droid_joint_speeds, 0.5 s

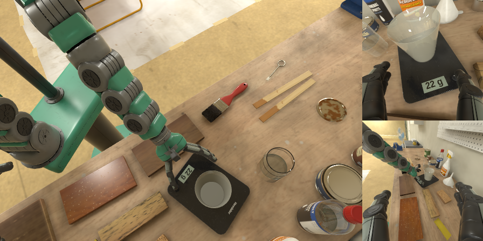R joints 68 -3 21 31 25 26 -20, 362 -352 1207, 72 57 -41, 66 -75 12, 126, tips 0 -75 146, 12 74 147, -12 74 147. L joints -30 8 -4 29 47 -2 38, 658 -105 947, 67 -23 -71, -54 -81 -24, 126, tips 0 75 145, 12 -74 147, -12 -74 147. Camera 749 -241 1621, -26 38 -89, 92 39 -10

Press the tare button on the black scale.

[0.00, 0.00, 0.00, 0.00, 0.00, 0.00, 0.00, 0.00, 0.000, 0.000, 0.000, 0.000, 0.000, 0.000, 0.000, 0.000, 0.000, -0.03, 0.02, 0.06, 0.01, -0.06, -0.04, -0.03, 0.00, 0.000, 0.000, 0.000, 0.000, 0.000, 0.000, 0.000, 0.000, 0.000]
